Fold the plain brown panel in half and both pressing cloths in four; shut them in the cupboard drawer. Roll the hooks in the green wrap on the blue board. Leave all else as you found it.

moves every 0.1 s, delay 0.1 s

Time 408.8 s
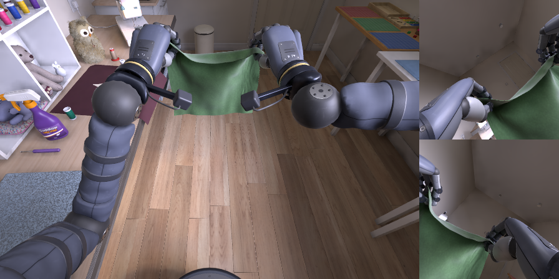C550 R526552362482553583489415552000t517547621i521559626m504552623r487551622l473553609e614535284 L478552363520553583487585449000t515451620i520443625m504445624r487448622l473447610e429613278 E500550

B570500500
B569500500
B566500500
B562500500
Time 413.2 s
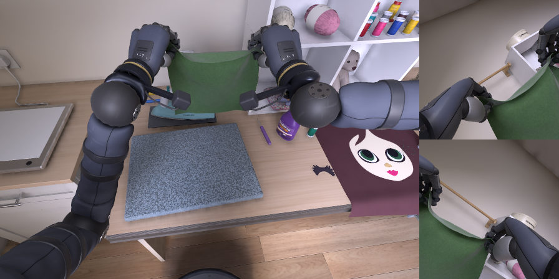C550 R525552362482553583489415552000t516548621i523558626m504553624r487550622l473552609e615535286 L477552363520553582487585449000t516451620i520442626m504446624r487448622l473447610e430613282 E500550

B500500534
L501499500 B500500528
B500500522
R501500500 L501500500 B500500515
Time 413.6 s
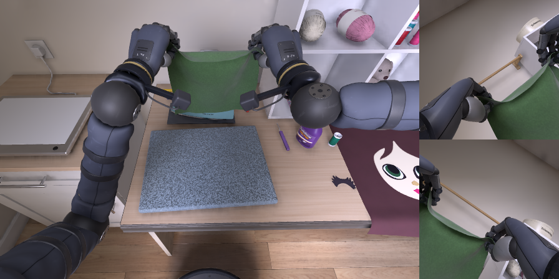C550 R525552362482553583489415552000t516548621i523558626m504553624r487550622l473552609e615535287 L477552363520553582487585449000t516451620i520442626m504446624r487448622l473447610e429613282 E500550

L501500500 B500500508
hold
hold
hold
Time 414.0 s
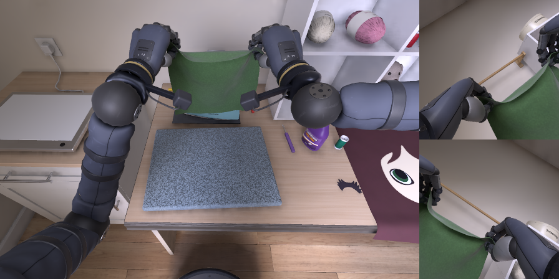C550 R526552362482553583489415552000t516548621i523558626m504553624r487550622l473552609e614535288 L478552363520553582487585449000t516451620i520442626m504446624r487448622l473447610e429613281 E500550

hold
hold
Le493497502
Le481492505
Le473487507
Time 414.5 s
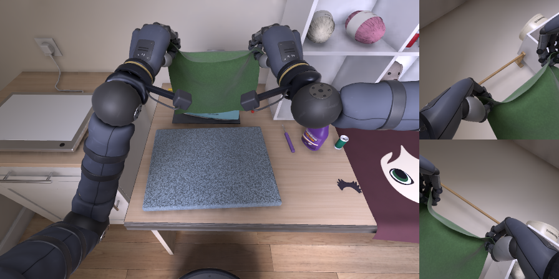C550 R526552362482553583489415552000t516548621i523558626m504553624r487550622l473552609e614535288 L478552363520553582487585449000t516451620i520442626m504446624r487448622l473447610e428613282 E500550

Le471484507
R500502500 L500502500e472484506
R499515500496499499500 L499515499496500501500e480493499
R498530501492499498500 L498530498492499502500e490503491
